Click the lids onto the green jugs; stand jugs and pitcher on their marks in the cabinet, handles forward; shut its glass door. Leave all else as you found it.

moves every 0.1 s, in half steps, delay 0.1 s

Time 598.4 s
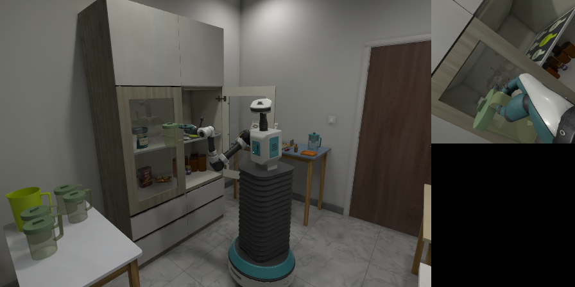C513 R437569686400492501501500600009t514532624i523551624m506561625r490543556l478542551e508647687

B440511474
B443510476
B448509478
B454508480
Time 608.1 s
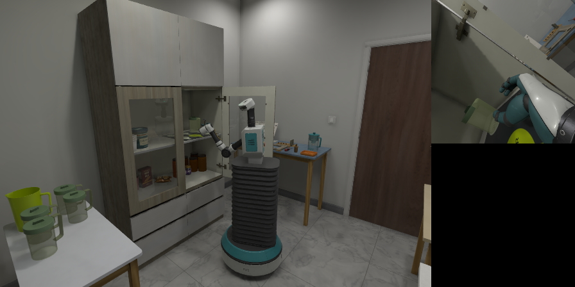C513 R470589851450492586587500550044t515517624i524577625m506576625r490540566l479539559e530648784

B467537568
R504498501 B463541574
B461543578
B460543580
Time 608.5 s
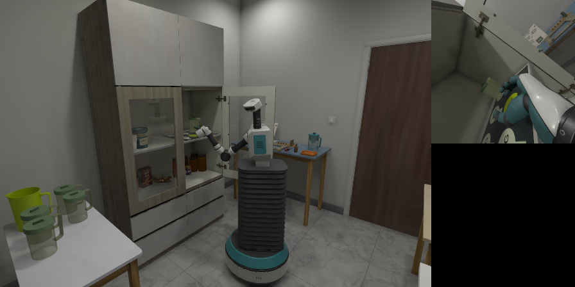C513 R454589807434492575575500566044t515517624i524577625m506576625r490540566l479539559e526648755

B460543580
B461542579
B463541576
B466538570
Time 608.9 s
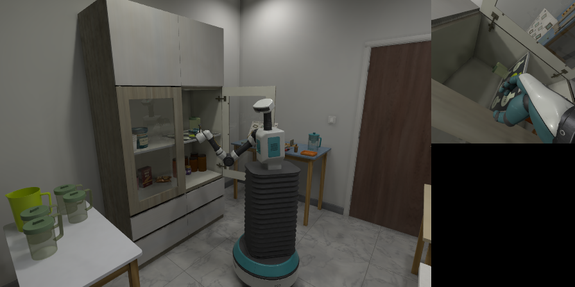C513 R447589752419491557558500582044t515517624i524577625m506576625r490540566l479539559e529648720

B469535563
B473531555
B479525545
B484519534
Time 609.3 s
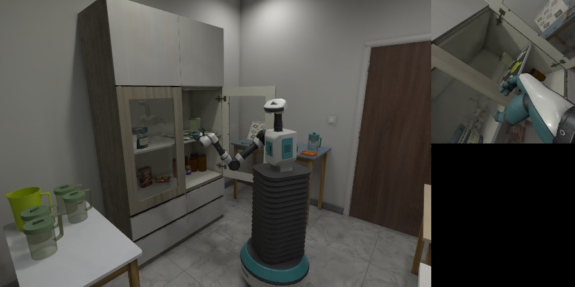C513 R450589711410491542542500591044t515517624i524577625m506576625r490540566l479539559e537648692

B490512522
B496505510
B501499504
B506495503
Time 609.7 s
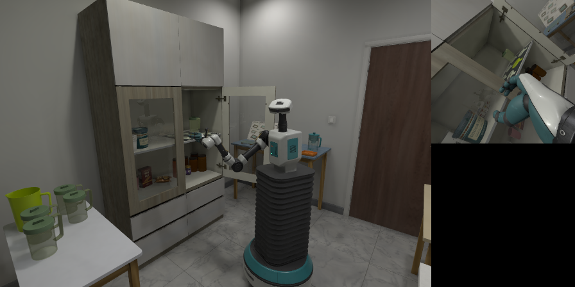C513 R453589698407491537537500593044t515517624i524577625m506576625r490540566l479539559e542648682

B511491507
B517488512
B522484516
B526481518
